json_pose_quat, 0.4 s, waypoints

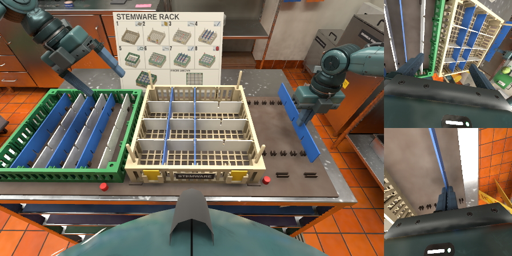R 520 -347 74, 0 0 -100, -1 -100 0, 2. L 525 230 219, 0 -50 -86, 0 -86 50, 110. Base. Head 0 48. Camera 108 0 504, 67 0 -74, 0 -100 0
{"right": {"position": [0.520, -0.347, 0.074], "rotation": [0.000, 1.000, -0.005, 0.000], "gripper": 0.002}, "left": {"position": [0.525, 0.230, 0.219], "rotation": [0.260, 0.966, -0.002, 0.000], "gripper": 0.110}, "base": [0.000, 0.000, 0.000], "head": [-0.001, 0.839]}

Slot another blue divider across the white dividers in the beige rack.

{"right": {"position": [0.517, -0.330, 0.168], "rotation": [0.000, 1.000, -0.006, 0.004], "gripper": 0.000}, "left": {"position": [0.524, 0.229, 0.218], "rotation": [0.258, 0.966, 0.000, 0.004]}, "head": [0.000, 0.837]}
